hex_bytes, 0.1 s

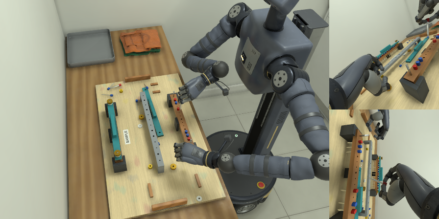R 76 967 926, -74 65 16, -38 -21 -90, 1, tips 18 34 106, 19 56 108, 6 45 63, -10 43 56, -22 42 51. L 80 1040 687, -41 84 35, 82 51 -27, 9, tips 17 -30 107, 18 -64 108, 6 -43 74, -10 -40 66, -21 -40 59. Base. Camera 1143, 1 75 67, 100 -1 0

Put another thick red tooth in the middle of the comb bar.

85E8558137B97936D4FEF8088147F98057E87ED800800800800800800800800800800800800800800800E89800800800800800800800800800800800800800800800800800800
